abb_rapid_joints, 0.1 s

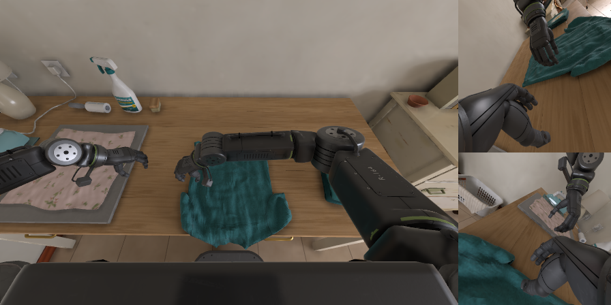R joints 69 13 -94 101 62 -49 9, 384 138 880, 0 0 -100, 12 99 0, 35, tips 13 15 104, 18 63 105, 3 63 105, -11 63 102, -24 65 92. L joints 57 88 -80 115 102 -37 -39, 408 322 902, 1 0 -100, -59 81 -1, 49, tips 12 -8 104, 18 -70 105, 3 -70 105, -11 -71 102, -23 -73 91. Torso joints 742. Base. Head 0 54. Camera 126 2 1402, 58 0 -81, 0 -100 0
T_ROB_R: MoveAbsJ [68.9,12.8,-93.9,101.2,62.3,-49.3,9.2], vmax, fine, tool0;
T_ROB_R: g_MoveTo 35.3;
T_ROB_R: Set_thumb [12.6,15.2,104.1];
T_ROB_R: Set_index [17.5,63.0,105.3];
T_ROB_R: Set_middle [3.4,63.2,105.2];
T_ROB_R: Set_ring [-10.9,63.4,102.3];
T_ROB_R: Set_little [-23.7,65.3,91.8];
T_ROB_L: MoveAbsJ [57.0,87.8,-79.8,115.4,102.2,-37.5,-38.9], vmax, fine, tool0;
T_ROB_L: g_MoveTo 49.3;
T_ROB_L: Set_thumb [12.3,-8.2,104.4];
T_ROB_L: Set_index [18.0,-70.0,105.2];
T_ROB_L: Set_middle [3.2,-70.2,105.0];
T_ROB_L: Set_ring [-10.5,-71.0,101.9];
T_ROB_L: Set_little [-23.4,-72.6,91.4];
Set_torso [741.9];
Set_base [0.0,0.0,0.0];
Set_head [-0.1,54.4];

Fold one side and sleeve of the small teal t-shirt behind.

T_ROB_R: MoveAbsJ [67.2,8.7,-95.4,99.5,61.7,-48.4,7.2], vmax, fine, tool0;
T_ROB_R: g_MoveTo 35.2;
T_ROB_R: Set_thumb [12.7,15.0,104.1];
T_ROB_R: Set_index [18.0,63.3,105.3];
T_ROB_R: Set_middle [3.3,63.3,104.9];
T_ROB_R: Set_ring [-11.0,63.2,102.3];
T_ROB_R: Set_little [-23.6,65.1,91.8];
T_ROB_L: MoveAbsJ [55.9,91.2,-80.3,116.6,107.2,-37.5,-46.4], vmax, fine, tool0;
T_ROB_L: g_MoveTo 49.6;
T_ROB_L: Set_thumb [12.4,-7.9,104.4];
T_ROB_L: Set_index [18.0,-70.2,105.2];
T_ROB_L: Set_middle [3.2,-70.4,105.0];
T_ROB_L: Set_ring [-10.5,-71.2,101.9];
T_ROB_L: Set_little [-23.3,-72.1,91.4];
